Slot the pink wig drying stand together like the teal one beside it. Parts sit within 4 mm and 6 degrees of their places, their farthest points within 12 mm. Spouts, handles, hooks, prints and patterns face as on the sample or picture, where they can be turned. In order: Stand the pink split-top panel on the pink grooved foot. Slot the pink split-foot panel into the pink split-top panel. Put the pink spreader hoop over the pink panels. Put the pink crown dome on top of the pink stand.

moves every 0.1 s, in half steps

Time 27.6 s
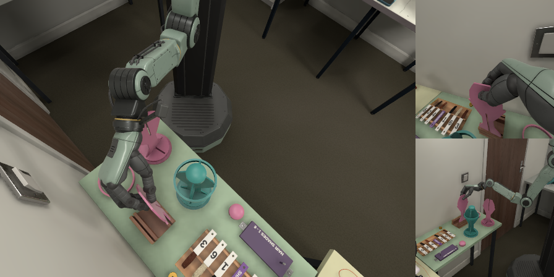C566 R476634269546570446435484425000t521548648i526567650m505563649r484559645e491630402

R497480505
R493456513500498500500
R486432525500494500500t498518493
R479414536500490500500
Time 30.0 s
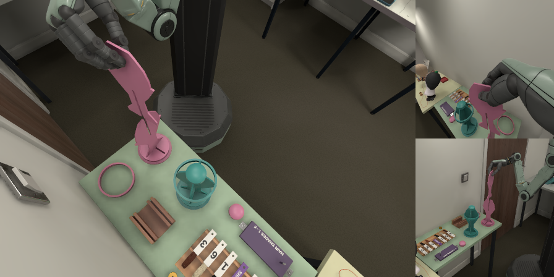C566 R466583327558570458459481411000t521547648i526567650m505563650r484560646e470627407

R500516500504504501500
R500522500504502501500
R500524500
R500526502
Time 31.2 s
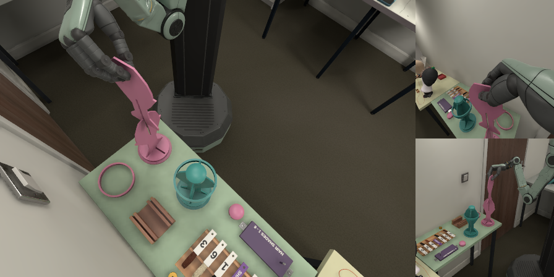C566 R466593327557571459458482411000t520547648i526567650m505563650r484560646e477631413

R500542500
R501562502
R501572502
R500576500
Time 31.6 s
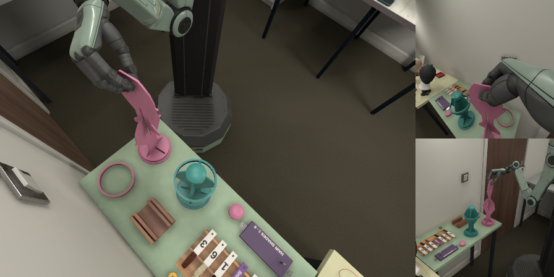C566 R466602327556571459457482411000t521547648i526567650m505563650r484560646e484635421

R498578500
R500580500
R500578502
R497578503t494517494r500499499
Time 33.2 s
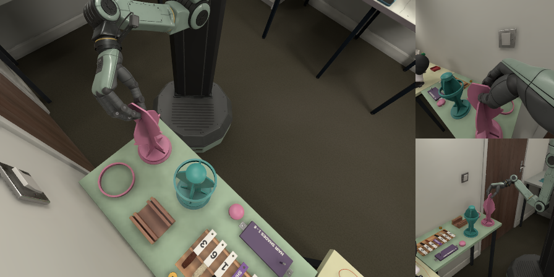C566 R463636329557571458456483412008t520543648i527570650m505570650r484568646e498638435

R476508513503504497500i501500500r500504500
R481510510502504499500t500503500i501498500m500496500r500494500
R491506504t500506500i500496500m500495500r500494500
Ri500496500m500495500r500494500
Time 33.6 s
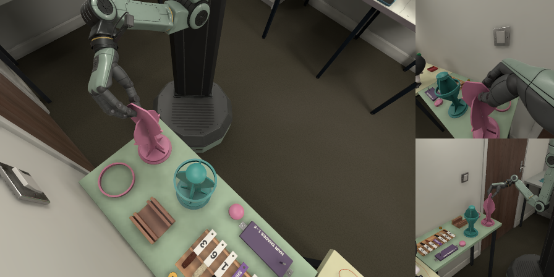C566 R460637331557570457453485413003t520545649i527568650m505566650r484565646e498638435

R500502500t499500500i500495500m500495500r500497500
R500510500t500507498i500496499m500498499r500497500
R500522500502498499500t502523491i499489495m500495497
R500534500t504536483i499482491m501493495
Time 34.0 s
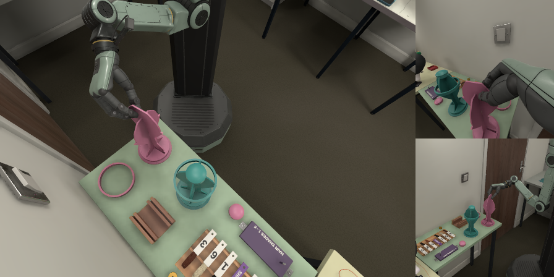C566 R460641331558570458454486412000t520547648i527566650m505564650r483563646e498638435

R500544500t505537481i499480490m501491495r501496498
R500542500i499479490m501490495r501492496
R500532498t504535482i499478490
R500526498t504535483r501494497
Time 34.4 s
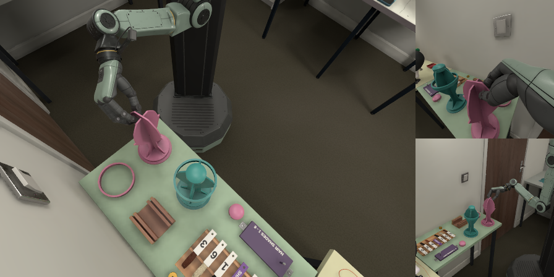C566 R460649331558570458454486412000t520548648i525567649m505564649r483561645e500638437

R500520500
R500514500
hold
hold
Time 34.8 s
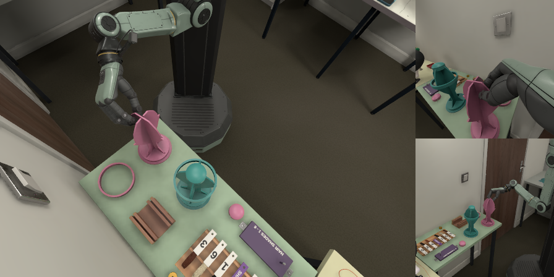C566 R460650331558570458454485412000t520549648i525567649m505564649r484561645e500638437

R500506500
R500504500t503527488i501483493m500493497r501497499
R500502500t501509497i501494498m500497499r500499500
Rt500499500i500501500m501500500r500501500
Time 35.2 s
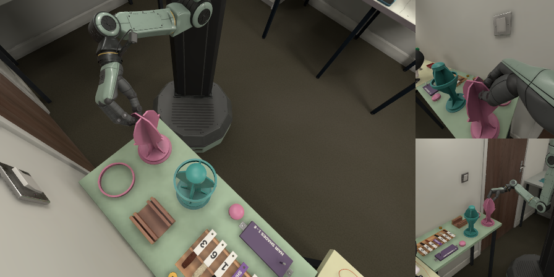C566 R460650331558570458454485412000t520547648i525567650m505564649r484562646e500638437

R500500498m500501500
Ri499501500
Rt500500499m500501500r500501500
Rt500498500i500503500m500503500r500503500
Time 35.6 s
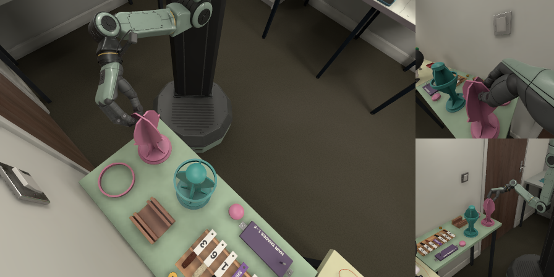C566 R460650331558570458454486412002t521546648i524568650m505566650r484563645e500638437

Rt499493500i501507500m500507500r500509500
Rt499488500i501510500m500510500r500509499
Rt499490500i502508500m500510500r500510500
Rr500509500
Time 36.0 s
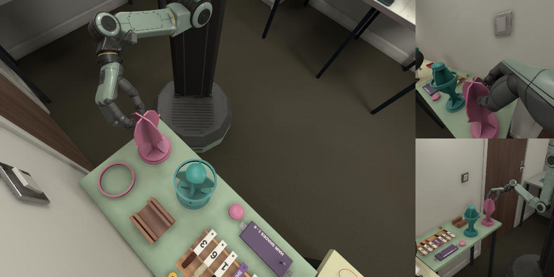C566 R460650331558570458454486412025t519534648i526579650m505577649r484574645e500638437

Ri501501500
R500498500r500504500
R490490506t500496500i500503500m500504500r500505500
R479478511t500493500i501507500m500507500r500508500
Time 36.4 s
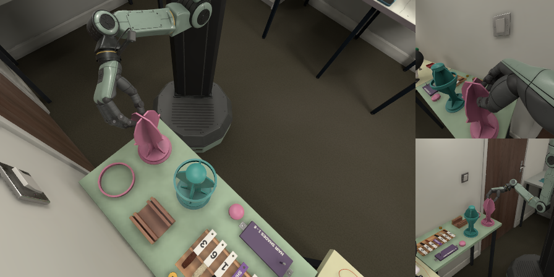C566 R458648331558570458454486412030t519531648i527581650m505581649r484582645e500638437

R457472514500498502500t500490500i501510500m500510500r500510500
R435472515501496504500t500489500i500511500m500511500r500510500
R425488502503490511500t500489500i500511500m500511500r500510500
R427508486506480518500t500489500i500510500m500511500r500511500
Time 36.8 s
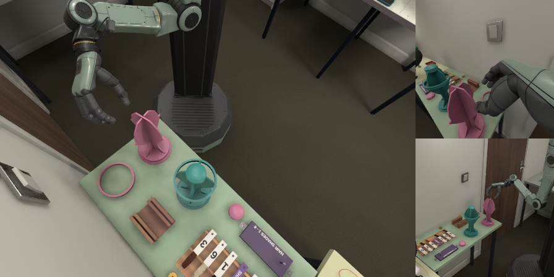C566 R446644333556573461458484411054t519520648i527593650m505593650r484593645e491637431

R439524473507476522500t500489500i500510500m500510500r500511500
R451532465506476524500t500489500i500511500m500510500r500511500
R464538460506476526500t500489500i500511500m500511500r500511500
R472542456506476526500t500489500i500511500m500511500r500511500
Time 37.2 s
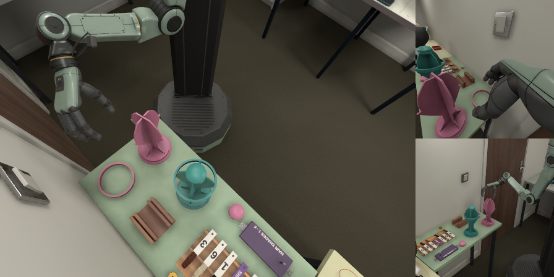C566 R434653326547585476481483403086t519504648i527609650m505609650r484610645e476633420

R481544452506476526500t500489500i500510500m500511500r500510500
R488546450506476526500t500489500i500510500m500511500r500510500
R495548452504476526500t500490499m500511500r500509500
R502548451504476526500t501492499i500504500m500508500r500508500
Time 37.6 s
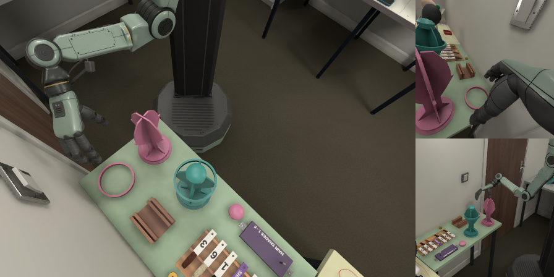C566 R431664315534593488503486401113t519490648i527621650m505623650r484623646e469628410

R508548450506476526500i500505499
R512548451506476526500
R514548452504476526500
R516548450504476526500
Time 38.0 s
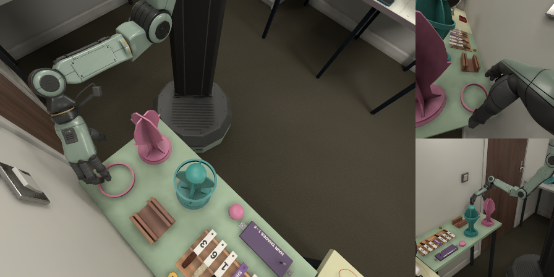C566 R432675305516599498524494403115t520487647i528625649m505626650r484626646e467624400

R520546453502480523500
R521546456502486517500
R516538467501492511500
R509522480
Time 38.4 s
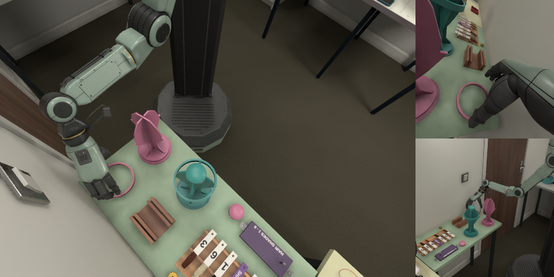C566 R436684297506600501534499406115t520487647i528625649m505626650r484626646e468620392

R504512493
R500506500
hold
R500502500
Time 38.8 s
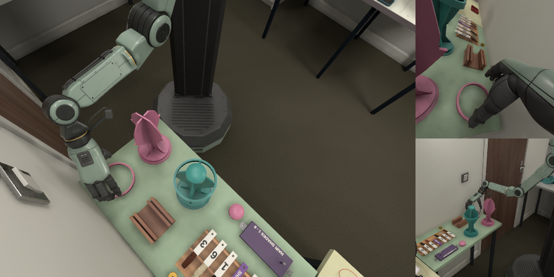C566 R436686296505600501534499406115t520487647i528625649m505626650r484626646e468619391

hold
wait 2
Rt500498500i500503499m500501500
Rt500490496i500513494m500508496r500504498
Rt498481489i500521487m500516490r500509494
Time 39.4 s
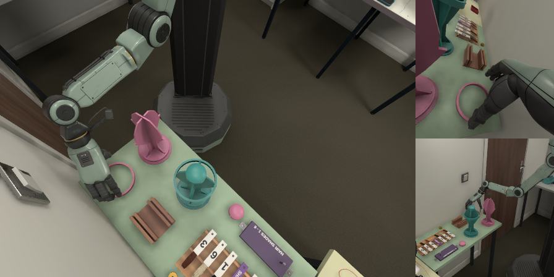C566 R436686296505600501534499406115t520483646i528630647m505628649r484627645e468619391

Rt500476483i499522483m500524483r500519487
Rt503480483i500516485m500521482r500527480
Rt500489489i500510489r500519484
Rm500506494r500510491
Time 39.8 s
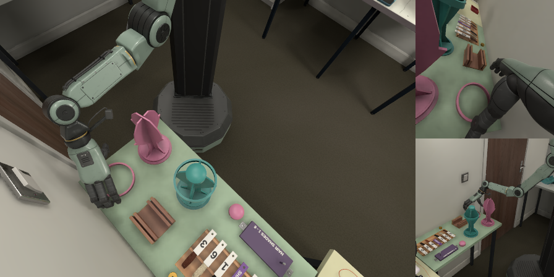C566 R436686296505600501534499406115t521458627i527653628m505653629r483654626e468619391

Rr500503497
Rt500501500i500500501m500500501r500499501
R502510500t500505503i500496504m500495504r500495505
R502524500t500507508i500492508m500492508r500492508
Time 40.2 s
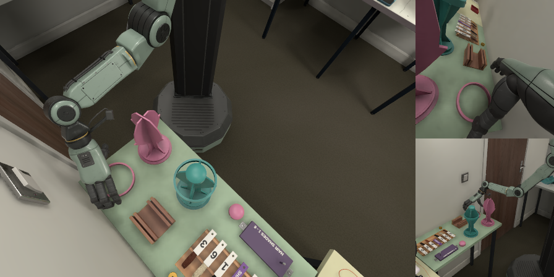C566 R436688296506600501534499406115t519460628i527652629m505652630r483653626e468619391

R500538500t500510509i500490509m500490509r500490509
R500546500t500511508i500489509m500489509r500489509
R500546500t500511507i500492507r500494505
R500542500i500495504m500495504r500494504
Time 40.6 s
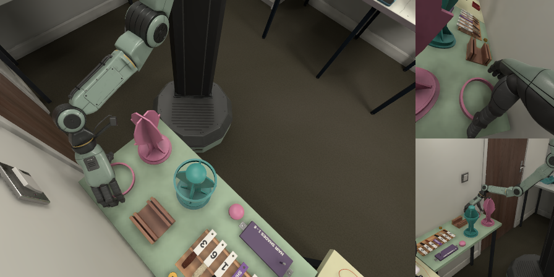C566 R436697296506600501534499406115t519473639i527641640m505641640r484642636e466618390

R500532500t500502503i500499500m501500500
R500520500t500499499i500494502m500497501r500494504
R500512500t500491495i500497502m500498502r500498501
Rt500496496i500494504m500495504r500496503
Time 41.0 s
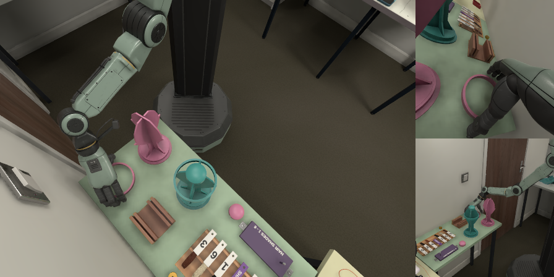C566 R436702296506600501534499406115t519470638i527636642m505638642r484636639e465616388

R500502500t500502501i500493506m500492506r500494504
Rt500509505i500490506m500490506
Rt500510506i500495502m500495503r500494503
Rt500511506i500495502m500495502r500495503
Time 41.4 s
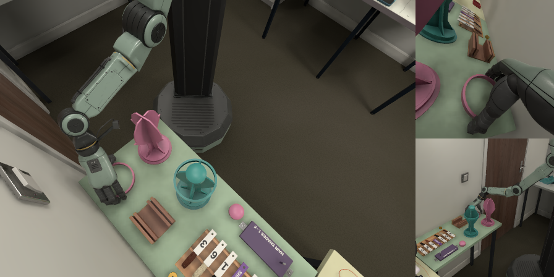C566 R436702296505600501534499406115t519479643i527627648m505629648r484629644e465616388

Rt500509505
Rt500509502i500494502m500495501r500498501
Rt500521503i500485504m500490502r500493500
Rt501523503i500484505m500490502
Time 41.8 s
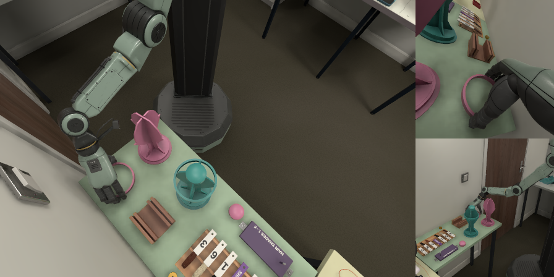C566 R436701296505600500534499406115t519487646i528625649m505625649r484622646e465616388

Rt501524504i499483505m500490502
R500488502t501522503
R500468502t500520503i499484504m500492501
R500440500t500518503i499488503m501494500
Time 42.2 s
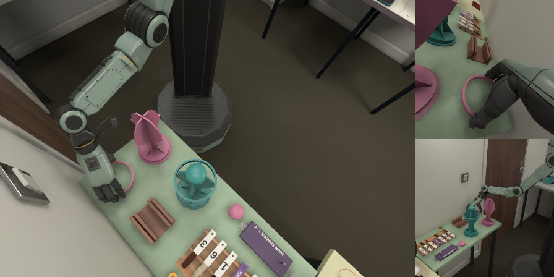C566 R436697296505600501534499406115t520486646i527624649m505624650r484620645e466618389

R500416500500502500500t499516503i499489503
R499406506500506500500t499515503i499490503m501495500
R496404507500514500500t500514503i499491503
R496404509502522499500t500513502i499493502m500497500
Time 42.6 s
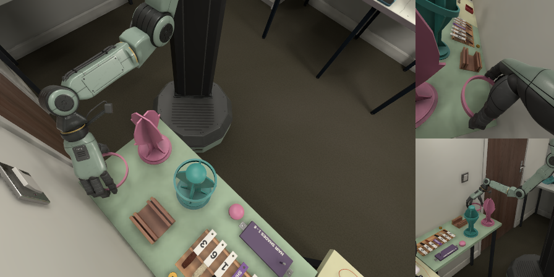C566 R436679297505600500529498404115t519485645i527623650m505624650r484620645e470622394

R499400514502526499500t500512502
R502396519500528500500
R506394524500528500500t500510502
R514396528500530498500t500511502i499491503m501495501
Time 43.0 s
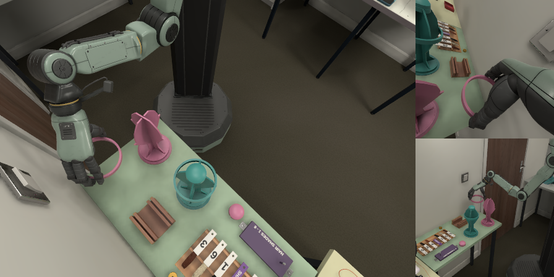C566 R436653302505600498505498400115t519486646i527625649m505625650r484620645e473625399

R524402535502530499500
R535408542502528499500t500513503
R551422552502528499500t500514503i499489503m501494501
R564440559502530499500t500517503i499487503
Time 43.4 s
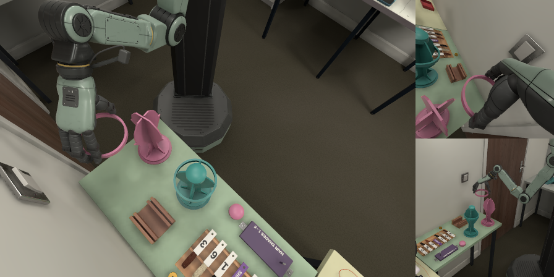C566 R443637310505600498485498401115t519486646i527625649m505625650r484620645e479628402

R578464560502528500500i499488503
R584486560502524500500t500519503i499487503m501492500r500499500
R580506553502518499500t500520504i499486504
R566518541500510498500i499485504
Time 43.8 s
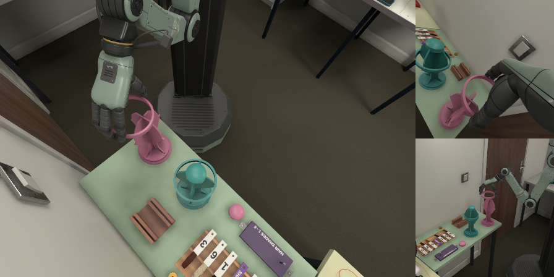C566 R462633324504600497466498406115t519486646i527625649m505624650r484620645e490634413

R541518525i499486504
R520514511t500519503i499488503m500493501
R508510502t500516503i499491503m500495501
R502508500t500513503i499493502m501496501
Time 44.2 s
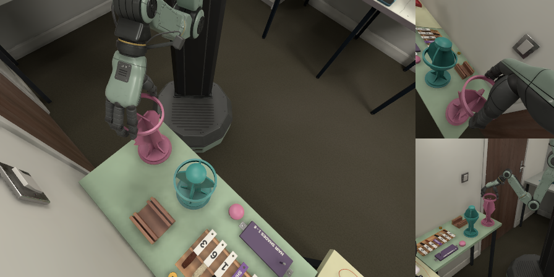C566 R467636327504600496466498406115t519486646i527624650m505624650r484619645e494635419

R500504500t500511502i499493502m501496500
hold
Rt500513503i499491503
Rm501494501
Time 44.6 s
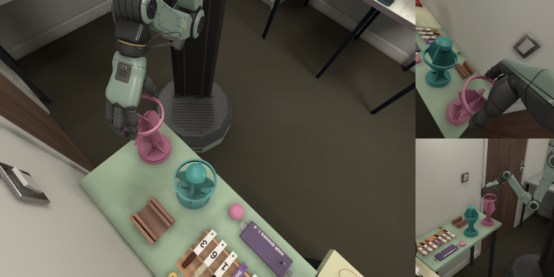C566 R467636327505600497466499406115t519486646i527624649m505625649r484619645e494635419

R500504500500500498500t500511503
R500518500497500495500t500511502i499493502m501496500
R500534502494500492500t500510502i499495501m501497500
R499550504t500509502i499496501m501498500
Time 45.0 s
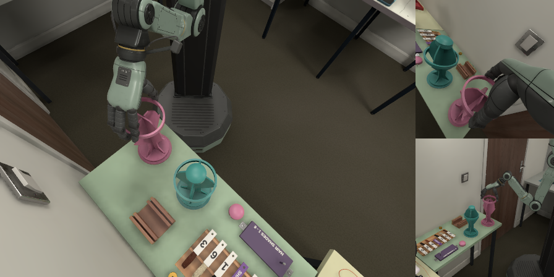C566 R467641327509599494466498406115t519485646i527624649m505625650r484619645e495636422

R500558502t500507501
R502552500t500506501i499496501
R502540500t500505501
R500530500t500506501
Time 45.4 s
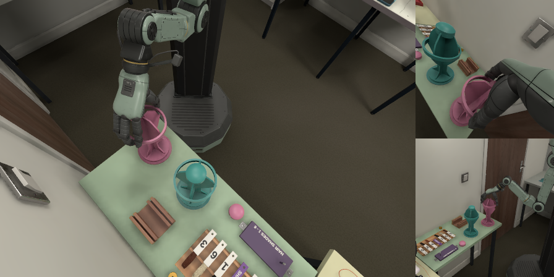C566 R467652327509599494466498406115t520485646i527624649m506625650r484619645e498637429

R500524500t500507501
R500520502
R500520502t499508502i499495502
R500516500t499509502m500496501
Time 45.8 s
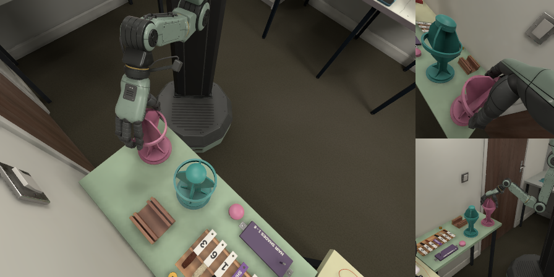C566 R467657327509599494466498406115t519485646i527625649m506625650r484619645e499637431

R500510500t499511503i499494502
Rt500513502i499492502
R500502500t500515503i499491503m501494501
Rt500513502m501495500
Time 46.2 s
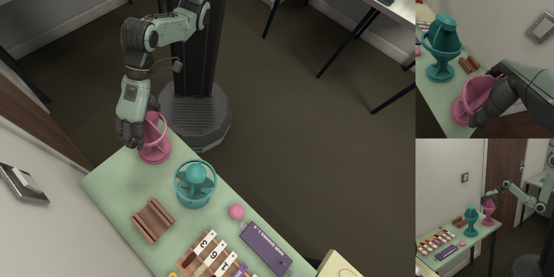C566 R467657327508599494466497406115t519486646i527625649m505625650r484619645e499637432

Rt500511502
Rt500507502i499494502m500496501
R500500500t500501501i500498501m500499501
Rt499500500i501500500m500500501r500501500
R500498500t500500499i500501500m500501500
Ri500502499m500501499r500502500
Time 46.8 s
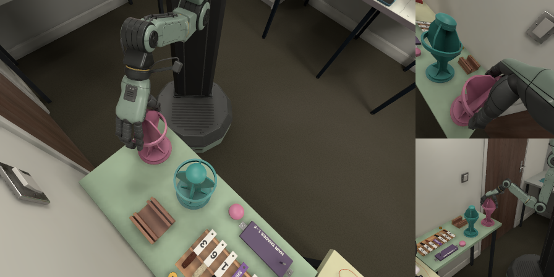C566 R467657327509599494466497406115t519484645i528626649m505626650r484620645e499637432

Rt500500499m500502499r500502500
Rt500497498i500504498m500504498r500504500
Rt500492496i500508495m500508495r500509498
Rt500493497r500511496
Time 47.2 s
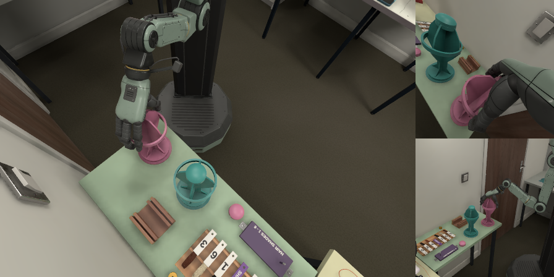C566 R467657327509599494466497406115t519482644i528629647m505629648r484624645e499637432

Rt500497499r500510495
R500486500
R500466500r501500500
R506442499t500504503i500496503m500496503r500494503
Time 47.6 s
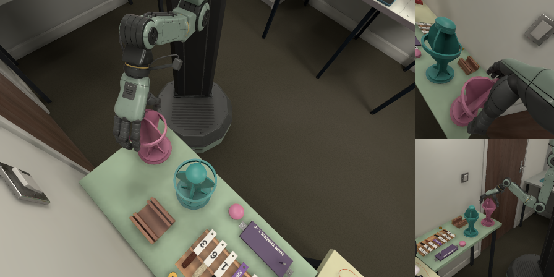C566 R467653327509599494466497406115t520478642i528635643m505635644r484635641e498637430

R515424498500500500500t500507505i499493505m500493505r500491505
R539426491497496503500t500510506i500490506m500490505r500490504
R572444483497488505500t500511504i500489504m500489502r500489502
R592462477495480511500t500511502i500489502m500489501r500489500
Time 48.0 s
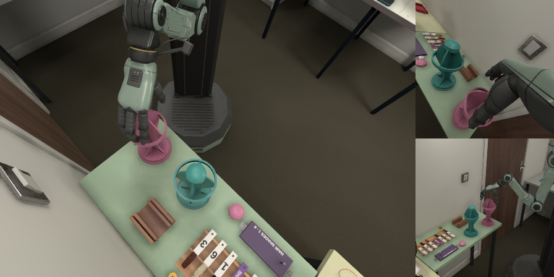C566 R475639325506599492470495405115t519487648i527624650m505624650r484622646e497636424

R593472474492474515500t500510501i500490500m500489500r500489500
R589480475490470516500t500505500i500492499m500489500r500490500
R583486473490468516500t500504500i500492499m500489500r500490500
R579492472490468516500t500506500i500491500m500490500r500495500
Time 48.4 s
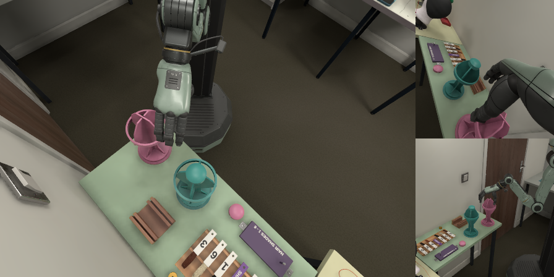C566 R495634318496599486492486401094t520497649i527611650m505610650r484608645e501636422

R580496468490468516500t500508500i500494500m500495500r500495500
R579502464490468516500t500510500i500494500m500495500r500496500
R577506461490468516500t500504500i500497500m500498500
R574512460490468516500t500516500i500489500m500493500
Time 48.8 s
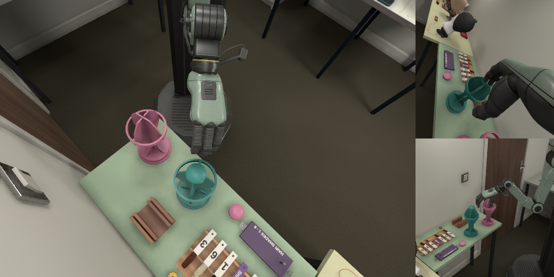C566 R512634310487596477518480404076t520507649i527603650m505603650r484603645e504636420

R570518460490468516500t500502500i500499500m500499500
R566528457490468516500t500504500i500499500m500499500
R563534454490468516500t500496500i500504500m500502500
R559540453490468514500
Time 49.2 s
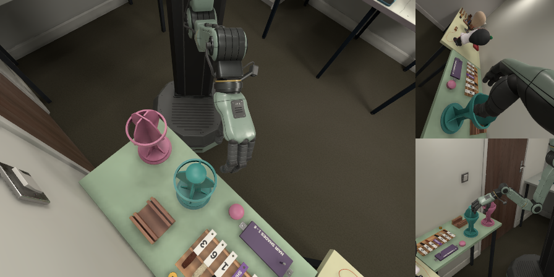C566 R527639300480592467544478413068t520513649i527600650m505601650r484602645e506635416

R553548451490468514500
R545554451488468516500
R537558451488468516500
R530564454490470516500
